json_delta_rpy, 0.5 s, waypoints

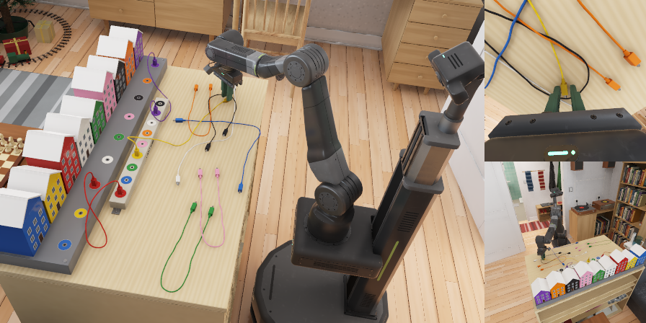R 493 -357 891, 0 0 -100, 76 -65 0, 19. Base. Camera 299 1066 1962, 6 -71 -70, -99 -15 7

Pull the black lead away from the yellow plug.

{"arm": {"position": {"x": 8.4, "y": -18.3, "z": 8.8}, "rotation": {"roll": 0.1, "pitch": 0.0, "yaw": -27.5}, "grip": 0.14}, "base": {"forward": -0.1, "left": 0.0, "turn_left": 0.0}}
